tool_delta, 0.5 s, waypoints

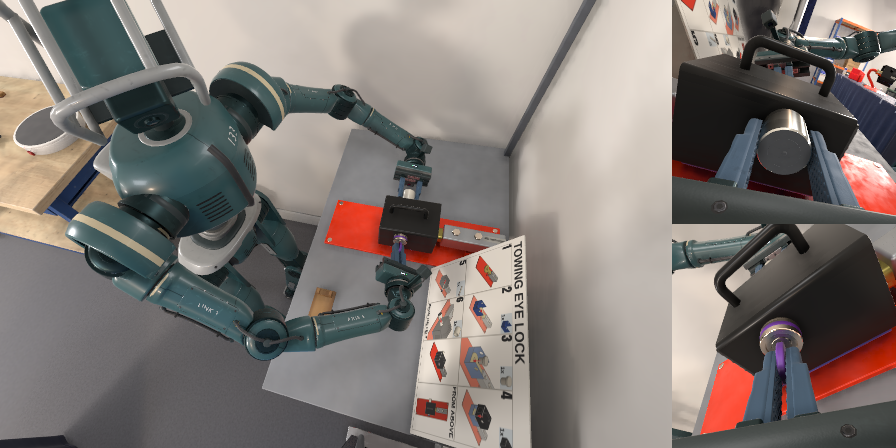R 114 807 404, 11 30 95, 88 42 -23, 6. L 162 806 579, -26 0 -97, -96 -10 26, 39. Base. Camera 893, -6 85 52, 100 7 0

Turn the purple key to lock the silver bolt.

R501500500510500532494 L500499500500500512461 B500500500
